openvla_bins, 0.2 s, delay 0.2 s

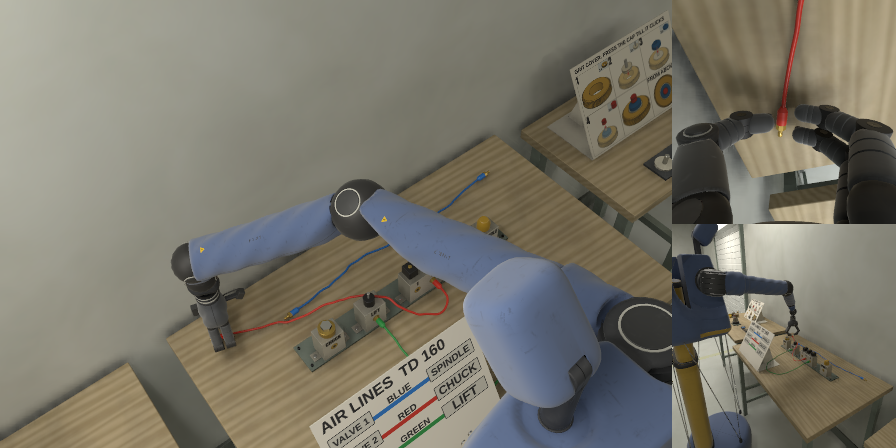R -292 282 1916, 8 62 78, 31 73 -61, 22, tips 0 -23 159, 15 21 160, -15 22 160. Base. Camera 1675, -9 -62 -78

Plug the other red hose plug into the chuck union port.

128 131 131 127 127 128 37 128 128 128 128 128 128 128 128 128 128 128 128
